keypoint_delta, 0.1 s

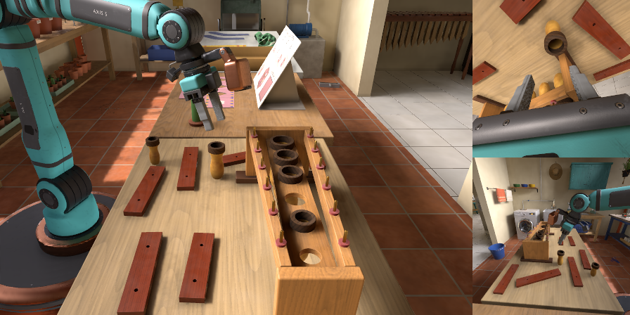R -53 332 792, 31 94 -12, 36 0 93, 59. Camera 506, 0 48 88, 100 0 0

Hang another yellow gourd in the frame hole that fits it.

R484531521502501503500500504
